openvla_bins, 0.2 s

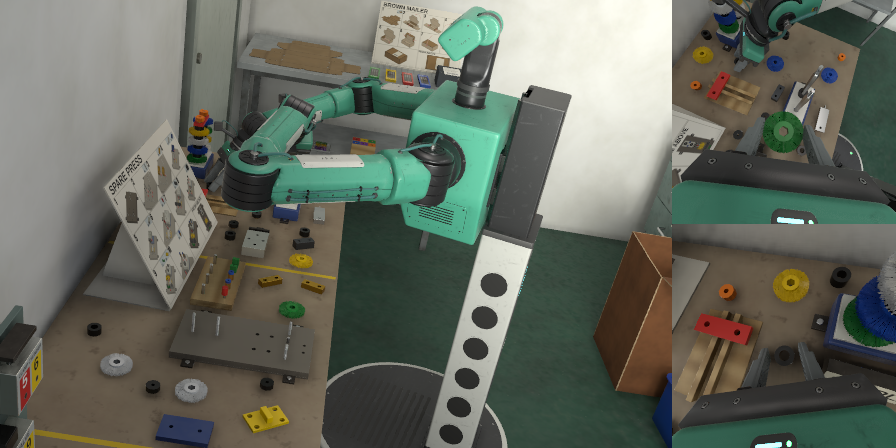R -356 -116 2200, -65 75 14, -37 -47 80, 42. L -136 -163 1974, -21 45 87, 98 5 21, 56. Base. Camera 1771, 15 -88 -46

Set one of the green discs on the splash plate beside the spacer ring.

128 128 128 128 128 128 97 140 111 159 129 126 127 108 128 128 128
